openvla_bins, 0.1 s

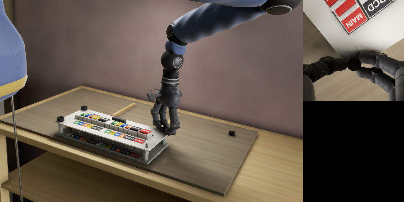R 49 109 1280, -8 94 33, -42 -33 85, 18, tips 0 -22 159, 15 19 159, -15 17 159. Base. Camera 598, 8 -94 -33

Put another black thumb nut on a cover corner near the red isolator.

129 123 127 128 128 128 47 128 126 128 128 128 128 128 130 128 128 128 128
